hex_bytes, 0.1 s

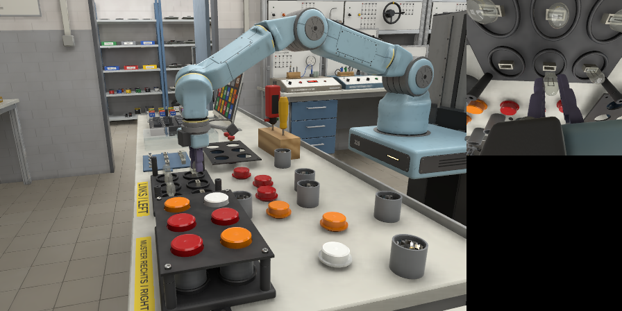R -94 266 825, 0 100 2, -50 -1 86, 18. Base. Camera 335, -1 28 96, 100 3 0

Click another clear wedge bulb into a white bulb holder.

7FC7FF841800800800DB9800800800
